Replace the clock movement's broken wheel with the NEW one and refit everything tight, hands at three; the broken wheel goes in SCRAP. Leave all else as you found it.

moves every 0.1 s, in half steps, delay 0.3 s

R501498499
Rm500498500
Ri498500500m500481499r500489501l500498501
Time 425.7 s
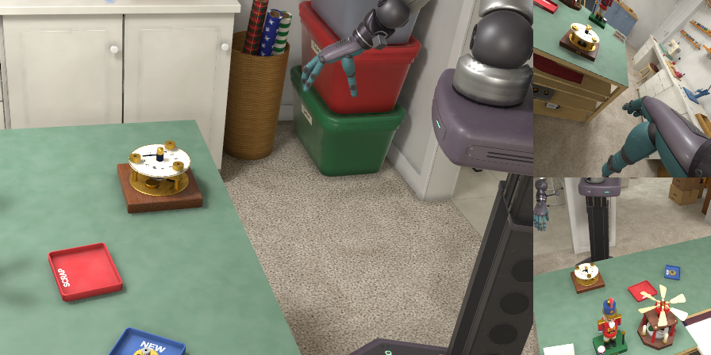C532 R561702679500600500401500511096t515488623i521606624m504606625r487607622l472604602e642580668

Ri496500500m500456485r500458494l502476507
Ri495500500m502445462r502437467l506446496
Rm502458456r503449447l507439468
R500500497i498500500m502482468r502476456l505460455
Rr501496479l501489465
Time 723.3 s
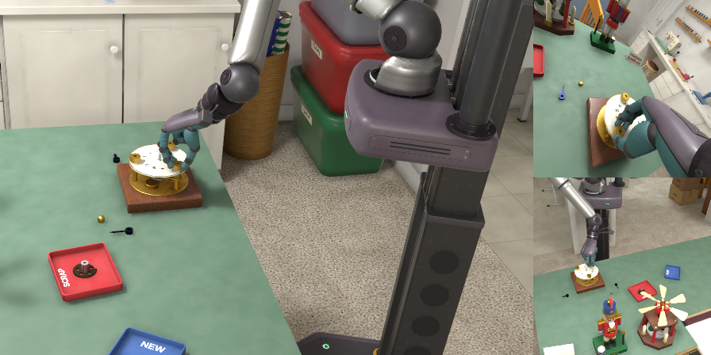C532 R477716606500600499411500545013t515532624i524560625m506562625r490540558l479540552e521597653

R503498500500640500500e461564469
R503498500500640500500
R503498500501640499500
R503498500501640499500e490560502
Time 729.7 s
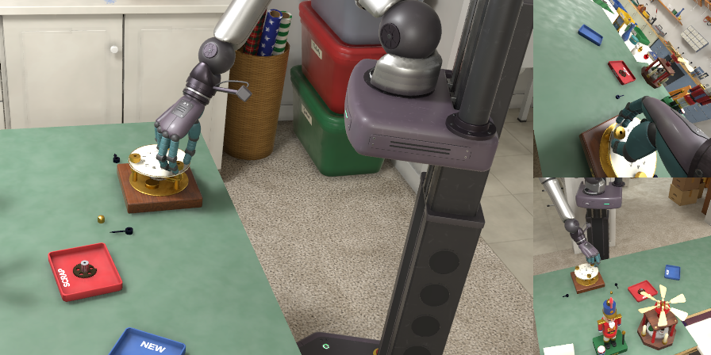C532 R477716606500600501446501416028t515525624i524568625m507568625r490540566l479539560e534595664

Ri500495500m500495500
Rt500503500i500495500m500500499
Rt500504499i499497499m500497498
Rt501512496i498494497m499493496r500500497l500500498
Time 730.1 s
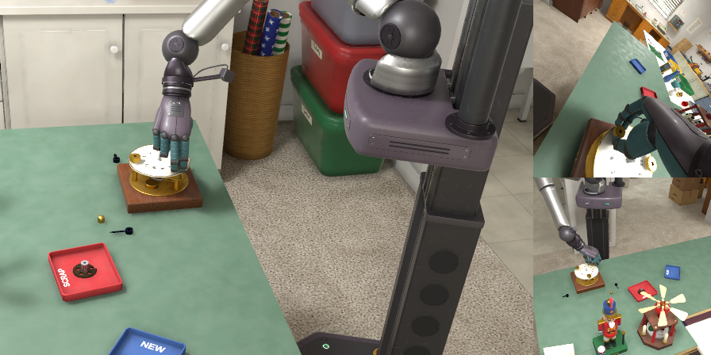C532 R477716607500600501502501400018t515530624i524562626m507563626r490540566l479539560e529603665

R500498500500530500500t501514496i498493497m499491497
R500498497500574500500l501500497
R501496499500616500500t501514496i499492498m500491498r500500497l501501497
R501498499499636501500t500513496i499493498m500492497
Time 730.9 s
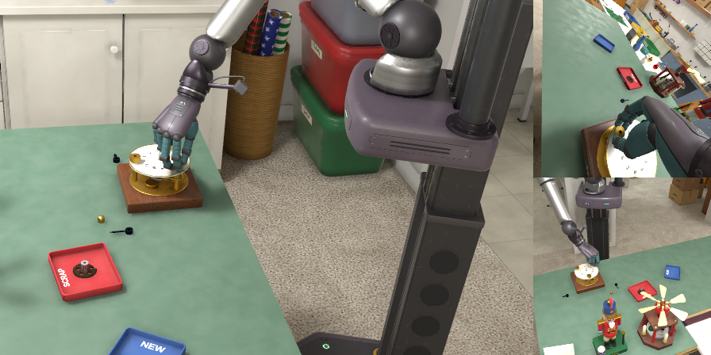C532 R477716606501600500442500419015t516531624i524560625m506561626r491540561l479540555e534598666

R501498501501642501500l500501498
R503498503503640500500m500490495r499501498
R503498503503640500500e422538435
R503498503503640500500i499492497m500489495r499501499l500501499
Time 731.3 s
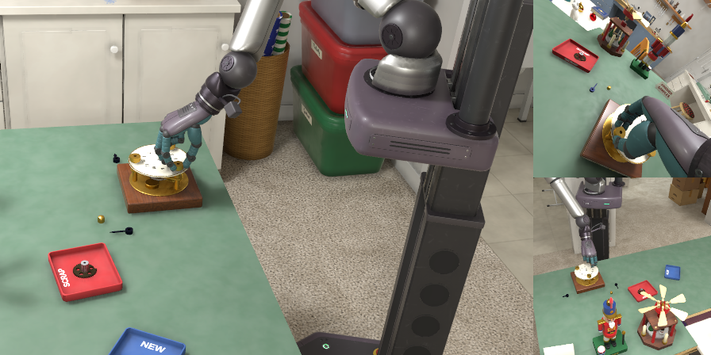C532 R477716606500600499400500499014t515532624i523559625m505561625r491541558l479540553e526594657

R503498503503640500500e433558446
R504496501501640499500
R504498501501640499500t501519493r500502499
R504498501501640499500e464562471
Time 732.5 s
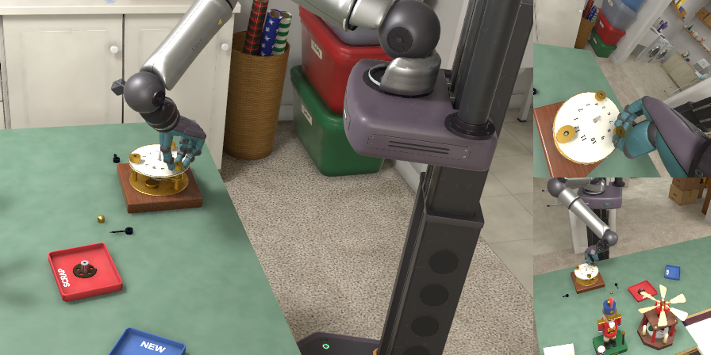C532 R476716607500600501580500560013t517532624i524560625m506562625r490543556l478542551e506621643

R504498498499642501500e556524577
R501498499499642501500
R501498499499640501500
R501496499499640501500t499517494i498493498m500491496
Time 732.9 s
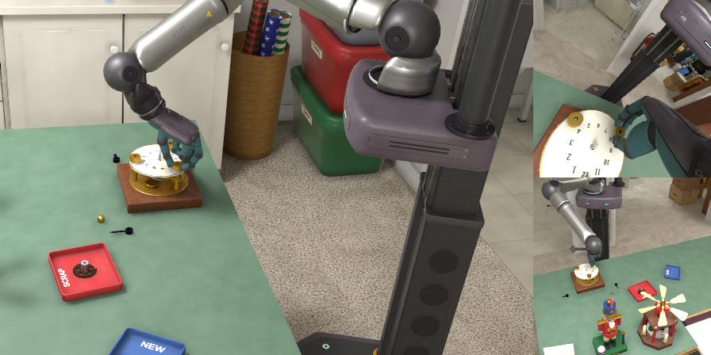C532 R477716607500600501600500491014t516532624i524559625m506561625r490543556l478542551e510624650

R501496499499640501500t499519493i498492497m500490495
R501496499500642503500t498513496i499495498m500493497
R501496499500642503500t499513496
R501496499500642503500t500515495i499494498m499491496
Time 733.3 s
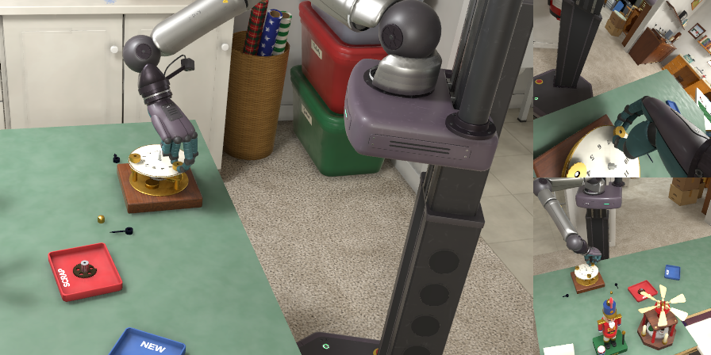C532 R477716607501600501561501420014t515532624i524560625m506562625r490543556l478542551e523626664

R500498497497638503500t501513496i499495499m499491497
R500498497499634501500t502515495i498494498m499490496
R500496500500612503500t502513496i498495498m500491496
R499496501500570503500
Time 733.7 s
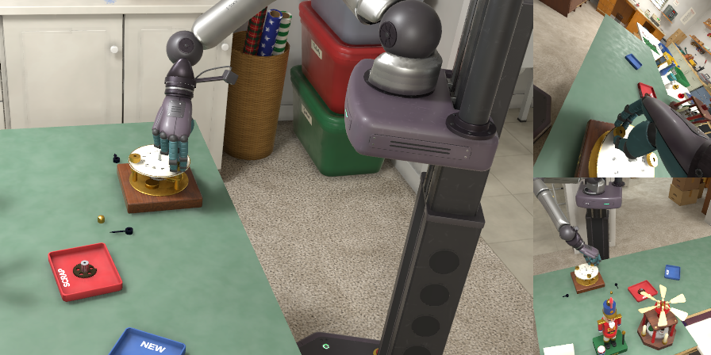C532 R477716606501600501481502402014t513532624i524559625m506562625r490543556l478542551e538619675

Rt504513496i499496499
Rt505514496m499489496
Rt505516495i499495499
Rt505518494i499493498m498487495
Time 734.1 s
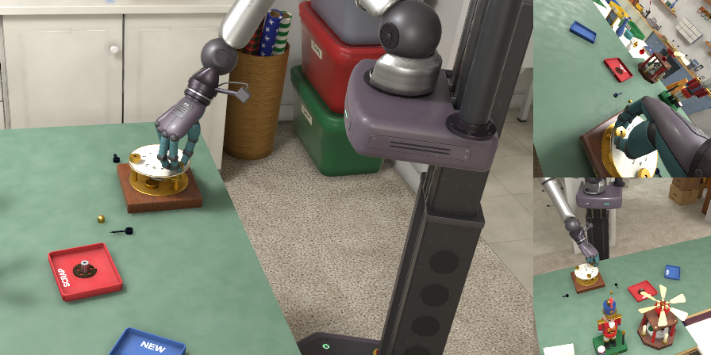C532 R477716606501600500429501429014t512532624i523558625m507563625r490543556l478542551e535596665

Rt503510497i499496498m499493497
Rt500501500i500499500m500499500
Rt500498500i500502500m501502500
Rt500496500i500504500m501504500
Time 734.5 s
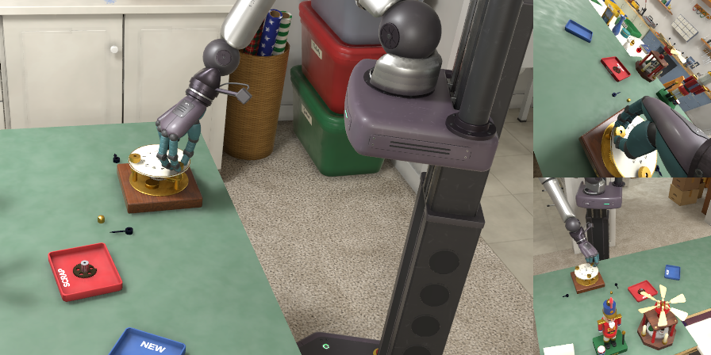C532 R477716606500600500429500430014t513532624i524559625m507563626r490543556l478542551e535596665

Rt500493500i500509500m500506499r500499502l500499501
Rt501494500i499509499m499505499r500498504l501498503
Rt502496501i500507500m499502500r500497505l501498506
Ri500502500m499500500r500499506l500500504
R501494499l500500502
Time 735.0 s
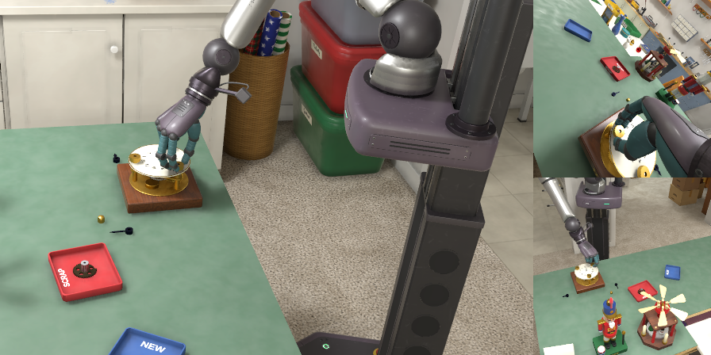C532 R477716607500600500429500430023t512528624i524564625m508568626r490543556l478542551e535595665

R501482499r500501503l500500502
R503478500r500500502
R503482500r500500502
Rl500500502
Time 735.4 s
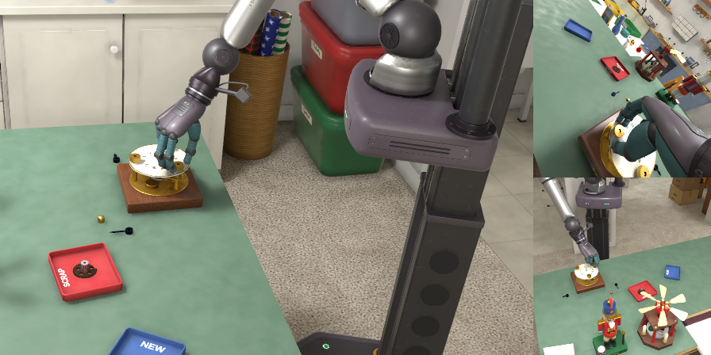C532 R477716607500600500429500430031t514524625i524570625m507570625r490541563l478540556e535595665

Rr500499501
hold
Rt501500500
Ri500501501m500499500l501499500
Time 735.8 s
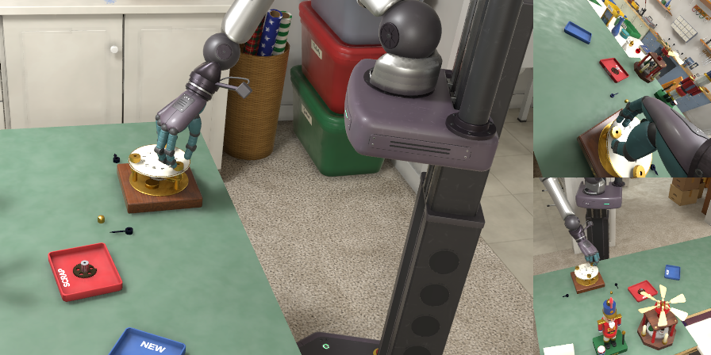C532 R477713607500600500429500430031t514524625i524570625m506570625r490541565l478540558e536593665

Rt500493501i499509502m499493496
Rt500480501i496522502m499481480
Rt500470500i495530499m499475461
Rt500471497i494526496m500483458
Rm500495473
Rt500492498i496506498m501500488
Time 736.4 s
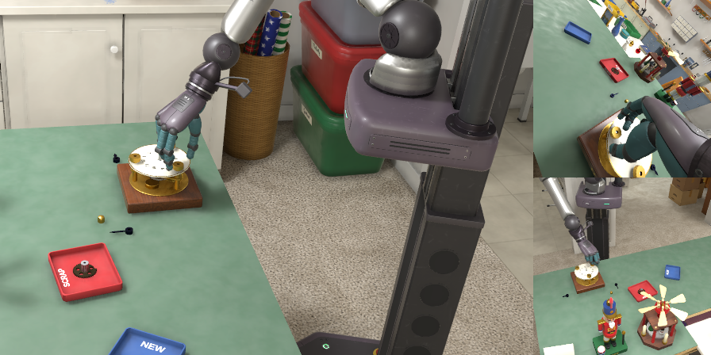C532 R477713607500600500429500430043t515512626i521585628m506555613r490540566l479539559e536593665

Rm501500495
Ri499500500
Rt500503501i500494502
R497492503500478500500t500511501i500483500
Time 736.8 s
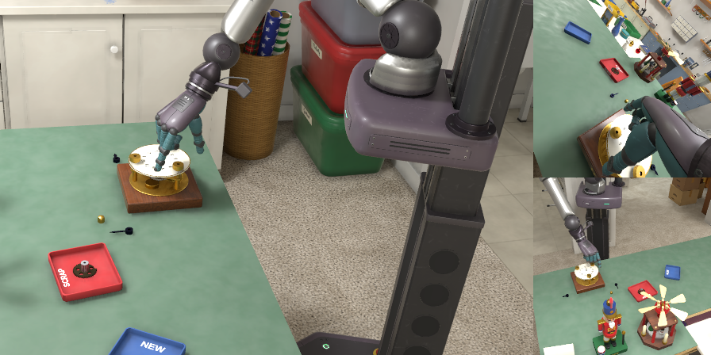C532 R477713607500600500429500430072t515488623i515606624m506544576r490540566l479539559e536593665

R489484509500452500500i500484498
R481480520499422501500t500512500i500488495e552628579
R477480528499404501500t501510495i501488483e530636558
R474486528497394500500t500511489i501489485
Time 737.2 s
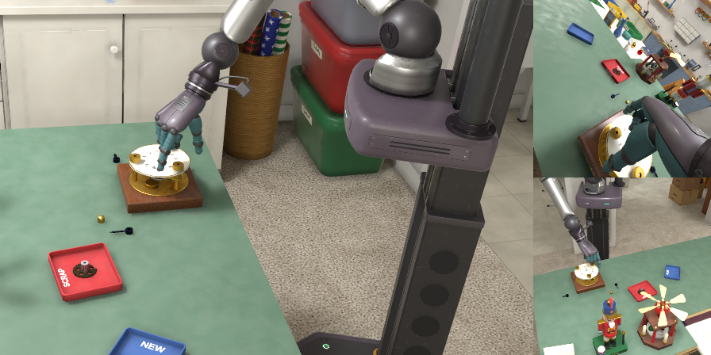C532 R477713606500600501433501425059t515495625i515593625m506544575r490540566l479539559e537594666

R474488525499390499500t501512483i501490489
R475492523499388499500t501510486i501491497
R477494522500386500500t501512492i500495500
R477496522501386499500t501511497i501495500
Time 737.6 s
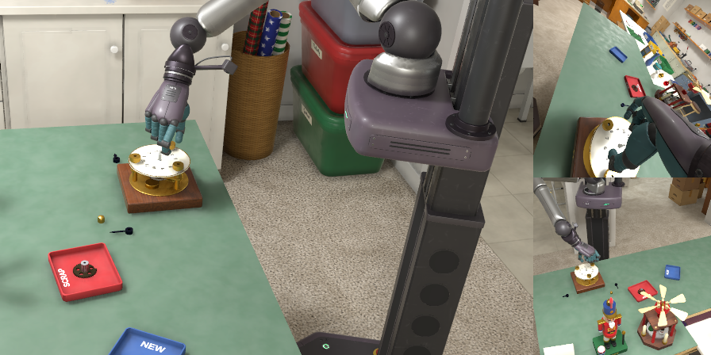C532 R472710611499600500483500402036t515510617i516577609m506544575r490540566l479539559e543616677

R475496523501388499500
R475496523501388499500t500503499i501494498m500500498l500500499
R475498523501388499500t499496500i500498500m500500499l500501500
R475500523501386499500t500501500i500498500
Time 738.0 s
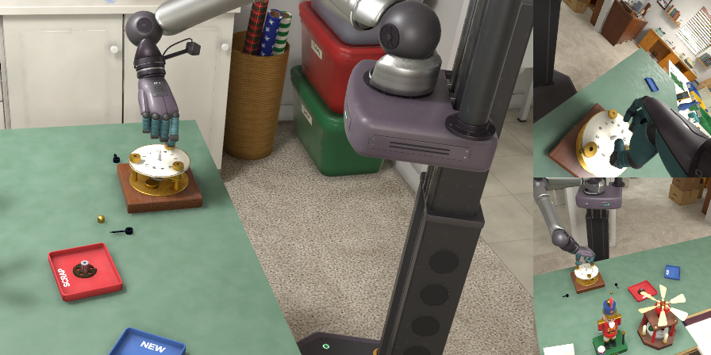C532 R467709616500600499554500416017t517524606i517569608m506544575r490540566l479539559e526627667

R475500523504386498500i500500501m500500501l500500501
R475500523504388498500
R474500525503388500500t500506498i501493497m499500500l500500499
R474502525503388500500t502516494i503483492m500500497r500501498l500500497e464466439
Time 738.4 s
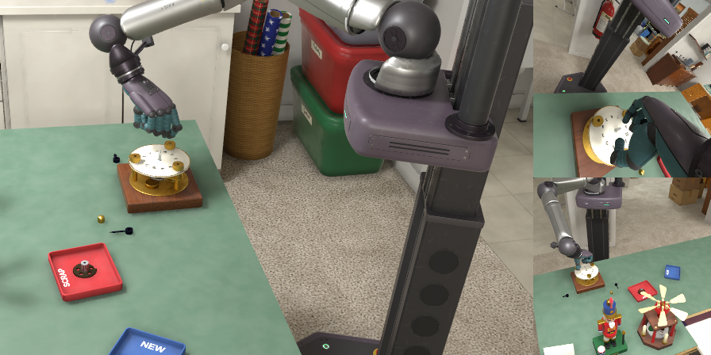C532 R463709620500600498591499460016t517524606i517567607m506544574r490540566l479539559e515628657

R474504525503386500500t500501501i499501501m500500501r500500501l501500500e473454447
R474504525503386500500t500496502i499507503m500500501r500500501l500500501e482454461
R474506525503386500500
R473508526503388500500
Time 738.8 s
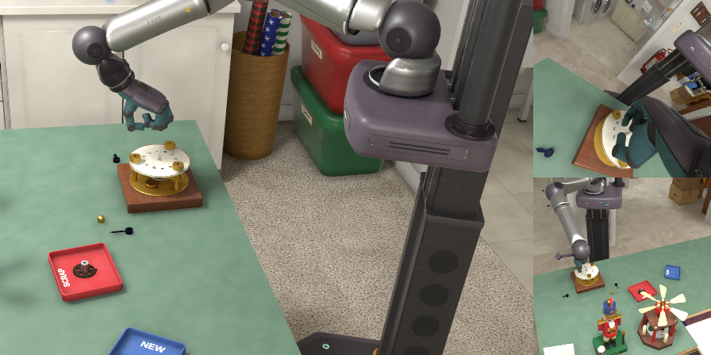C532 R458710624501600500595499532000t518536603i519556603m506544572r490540565l479539558e506623643

R474510525501388501500
R474510525500388500500
R475512526500388500500
R475514526501388499500
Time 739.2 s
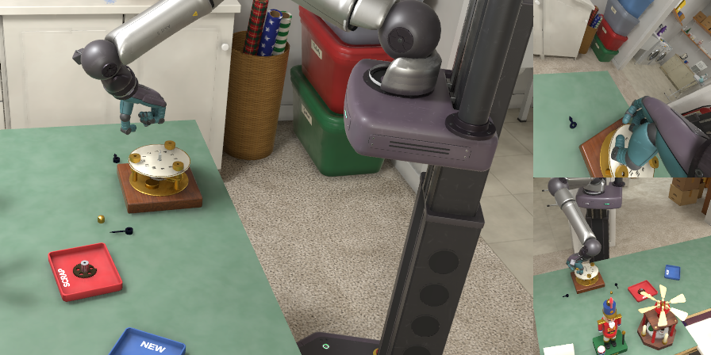C532 R453712629501600502554498584012t517528606i518566608m506544574r490540566l478539559e506616641

R475518526501390501500e534470540
R477522525501390501500e538476547
R477526525501390501500e544480552
R477530525500388500500e546488554
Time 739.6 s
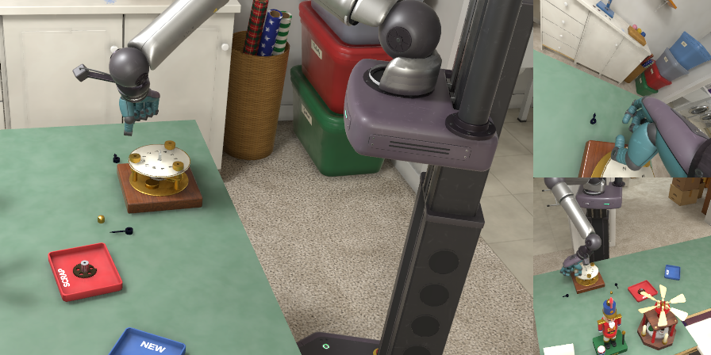C532 R449714633500600502499498600012t517528606i518566608m506544574r490540566l478539559e509611644

R475536526499388501500e546498554
R475550526499390501500e541514552
R478564526499396501500e533534547
R484572520499418501500e520552538
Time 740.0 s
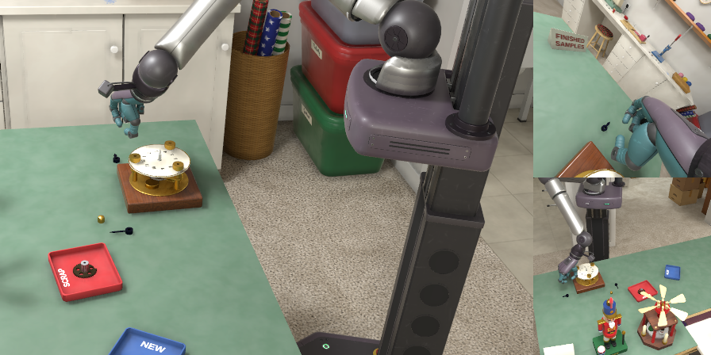C532 R443719637499600502431498572012t517528606i518566608m506544574r490540566l478539559e518607655

R491570513499446501500
R496550507499474501500
hold
R501506501
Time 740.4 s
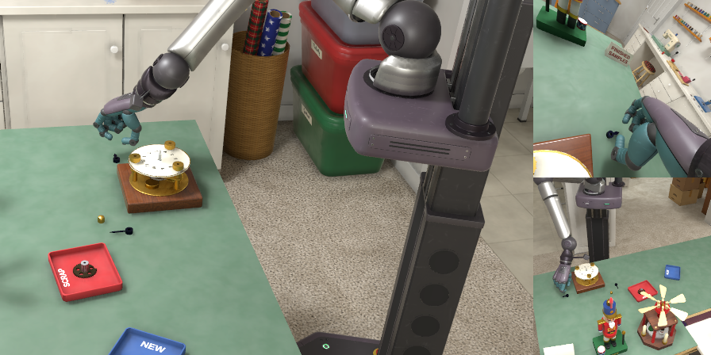C532 R440729641498600501405498531012t517528606i518566608m506544574r490540566l478539559e521611660

hold
hold
hold
hold
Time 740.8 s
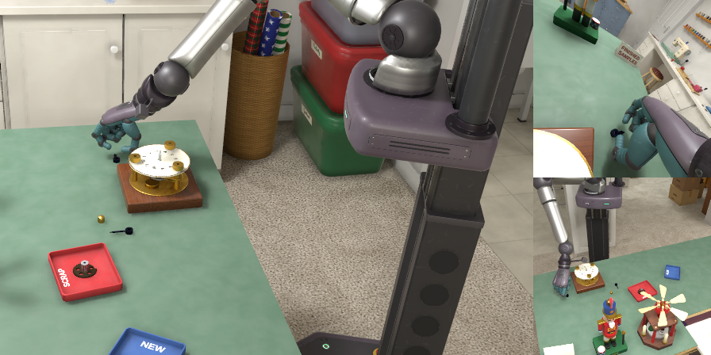C532 R440734641498600501403498524012t517528606i518566608m506544574r490540566l478539559e522617662

hold
R500516500
R499532501500498500500
R500540500
R500532500t500505500i500495500
R503520500
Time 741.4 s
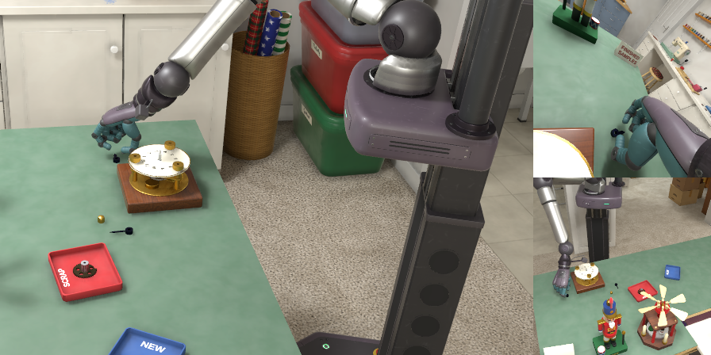C532 R440735642498600501403498525012t517528606i518566608m506544574r490540566l478539559e522617662

R501510501i500495500
Ri501495500
Rt500501500i501495500
Rt500497500i500499500
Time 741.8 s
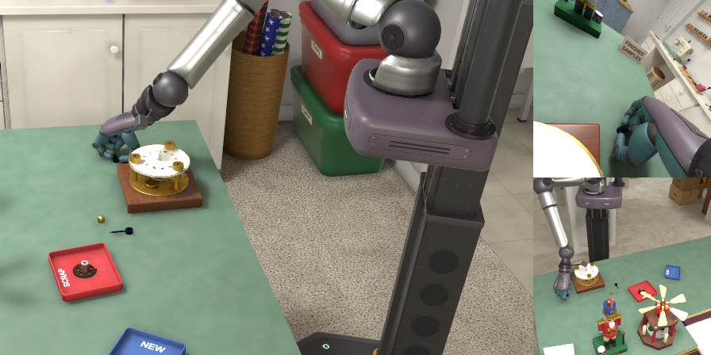C532 R439741642498600501403498524006t517532606i518562608m506543574r490540566l478539559e521623662

Rt500500499i500498498m500500498r500501498l501500499
Rt500502498m500500497r500500497l501500497
R501496499t501505498i501497498m500500497
R501482499t501504499m500500497r500500497l501500497
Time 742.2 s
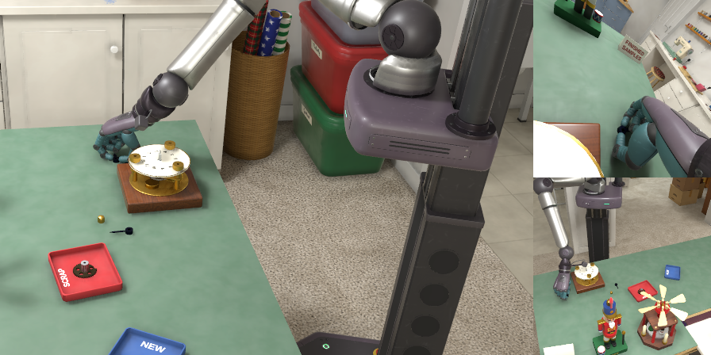C532 R439741642498600501403498524006t517531606i518560608m506544574r490540566l478539559e521623662

R506462497i500496499m500500497r500500497l500500498e506474503
R512432490i500496499m500500497r500500497l500500498
R525408479m500500497r500500497l500500498
R540398461m500500497l500501498
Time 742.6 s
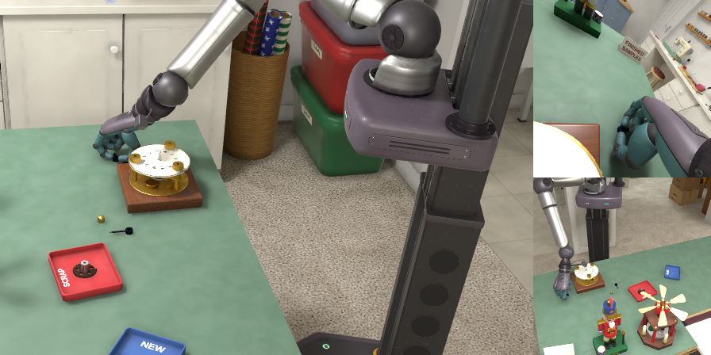C532 R439739642498600501403498524004t518533606i518560607m506544570r490540562l479539556e521621662

R556404446e531410499
R570420431500500500500m500501498r500501499l500501499e533430503
R580436424e530446503
R586454417e521464501
